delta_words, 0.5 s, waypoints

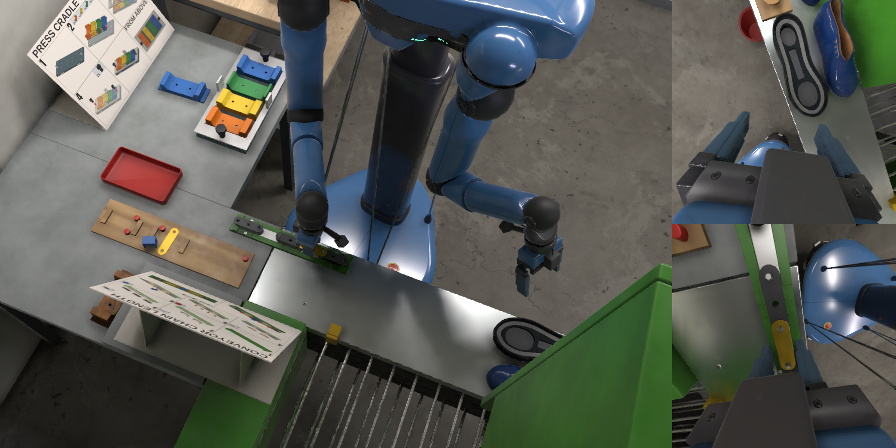R -8 1537 675, 0 100 0, 37 0 93, 34. L 531 1395 538, 23 93 -29, -79 0 -61, 94. Base. Camera 1589, 3 90 43, 100 -4 0

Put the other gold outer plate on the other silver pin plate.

R left 65 up 30 away 5 tipnear 2 ccw 15 tipleft 1 close 5 L right 0 B500500500
